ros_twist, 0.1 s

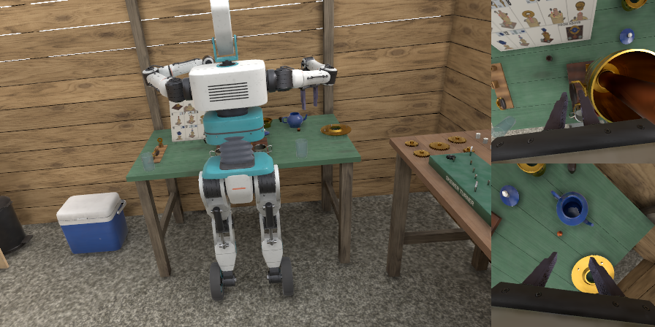R 540 -431 898, 0 0 -100, 50 -86 0, 76. L 382 119 987, 0 0 -100, 2 -100 0, 27. Base. Camera -1606 -115 1619, 89 4 -45, 0 -100 -10

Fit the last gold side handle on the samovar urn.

right_twist: {linear: {x: 0.000, y: 0.000, z: 0.000}, angular: {x: 0.00, y: 0.00, z: 0.00}}
right_gripper: {position: 0.076}
left_twist: {linear: {x: -0.035, y: 0.142, z: 0.041}, angular: {x: 0.05, y: 0.00, z: 0.79}}
left_gripper: {position: 0.027}
cmd_vel: {linear: {x: 0.000, y: 0.000}, angular: {z: 0.00}}
